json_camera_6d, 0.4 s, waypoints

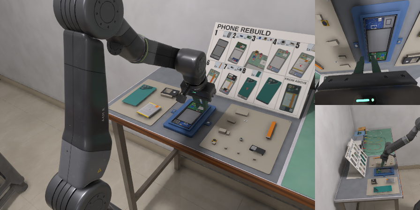R 164 0 939, 27 58 77, -81 -29 50, 21. Base. Camera 602, -6 -82 -57
{"arm": {"position": [0.164, 0.000, 0.939], "rotation": [-0.516, 0.763, -0.390, -0.813, -0.291, 0.505], "gripper": 0.021}, "base": [0.000, 0.000, 0.000]}

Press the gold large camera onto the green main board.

{"arm": {"position": [0.176, 0.085, 0.827], "rotation": [-0.581, 0.741, -0.336, -0.739, -0.307, 0.599], "gripper": 0.021}, "base": [0.000, 0.000, 0.000]}
